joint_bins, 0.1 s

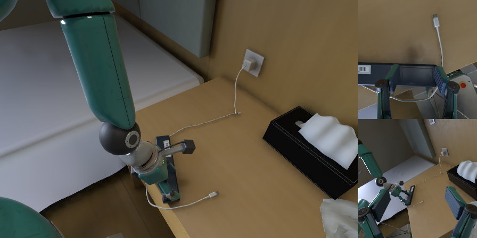R joints 31 50 71 61 91 75, 579 -258 844, 23 97 -8, 88 -24 -41, 96. L joints 1 55 130 19 -28 131, 454 123 563, 37 -16 -91, -42 -91 -1, 64. Torso joints 375. Camera 316 -91 1058, 41 57 -71, 82 -57 2

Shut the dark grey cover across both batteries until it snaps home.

128 128 128 128 128 128 255 127 126 129 129 129 128 63 128
